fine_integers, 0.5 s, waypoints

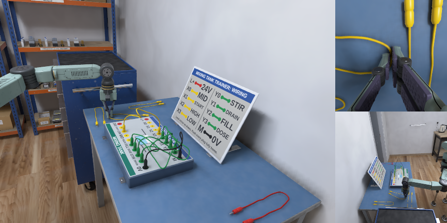R 805 95 21, -1 -1 -100, -83 56 0, 3. Base. Camera 243 -848 560, 67 61 -43, 69 -72 6
80456,9502,2071,14707,-27656,67,311,0,0,0

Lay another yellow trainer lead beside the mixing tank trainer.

86576,4507,15825,20173,-24533,1117,0,7,-16,0
